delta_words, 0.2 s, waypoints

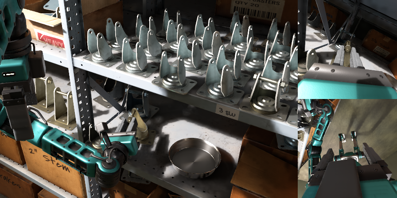R -215 336 463, 0 100 0, 23 0 -97, 94. L -56 603 788, 21 0 98, 95 -25 -21, 22. Camera 684, 0 55 84, 100 -1 0

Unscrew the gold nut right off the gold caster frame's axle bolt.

R right 0 L away 1 tipaway 7 tipleft 29
